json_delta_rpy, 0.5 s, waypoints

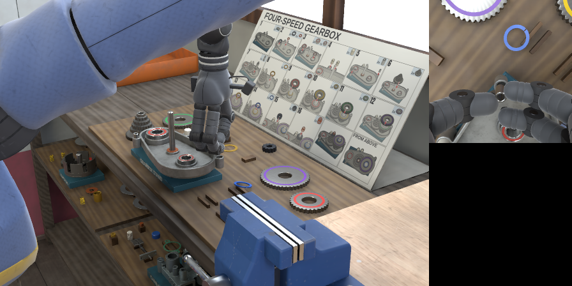R 595 -198 83, 0 0 -100, -97 -25 0, 2, tips 0 -14 159, 15 13 160, -15 9 159. Base. Camera -299 -922 597, 71 58 -40, 62 -78 -2

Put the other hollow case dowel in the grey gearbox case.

{"arm": {"position": {"x": -1.5, "y": 1.4, "z": -11.1}, "grip": 0.00, "thumb": {"thumb_x": 0.0, "thumb_y": 2.7, "thumb_z": -1.9}, "index": {"index_x": 0.0, "index_y": -3.7, "index_z": -1.5}, "middle": {"middle_x": 0.0, "middle_y": 0.2, "middle_z": 0.1}}}
